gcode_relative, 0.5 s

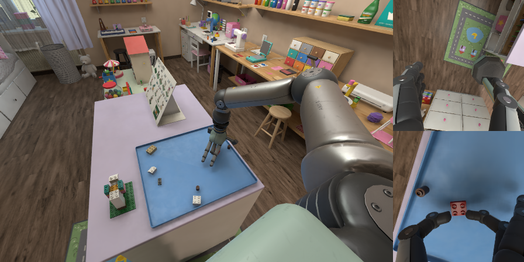R 530 -416 24, 1 0 -100, -44 90 -1, 24, tips 0 -22 128, 23 102 129, 0 20 131, -23 102 129. L 421 556 331, 0 0 -100, 0 -100 0, 126, tips 0 76 145, 23 -74 147, 0 -74 147, -23 -74 147. Base. Head -32 43. Camera 125 -43 674, 62 -38 -69, -52 -85 0

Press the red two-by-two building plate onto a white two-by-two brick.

T1 G91 G1 X0.1 Y1.3 Z-9.6 A0.4 B-0.2 C0.5 S23.5
